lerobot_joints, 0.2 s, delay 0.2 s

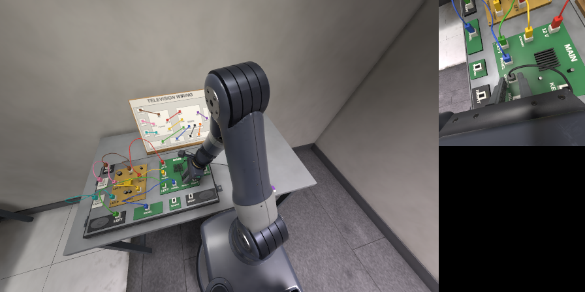R joints -14 35 117 65 39 -132, 367 208 84, 0 59 -81, 100 0 -1, 27. Torso joints 502. Base. Head -15 51. Camera 15 134 722, 61 -16 -78, -26 -97 0
{"j1.pos": -13.7, "j2.pos": 34.6, "j3.pos": 116.9, "j4.pos": 65.5, "j5.pos": 39.4, "j6.pos": -132.4, "grip.pos": 24, "t1.pos": 502.3, "forward.pos": 0.0, "left.pos": 0.0, "turn_left.pos": 0.0, "pan.pos": -15.0, "tilt.pos": 50.9}

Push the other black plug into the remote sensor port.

{"j1.pos": -14.4, "j2.pos": 22.2, "j3.pos": 115.3, "j4.pos": 38.7, "j5.pos": 41.9, "j6.pos": -102.0, "grip.pos": 29, "t1.pos": 502.3, "forward.pos": 0.0, "left.pos": -0.1, "turn_left.pos": 0.0, "pan.pos": -14.9, "tilt.pos": 50.9}
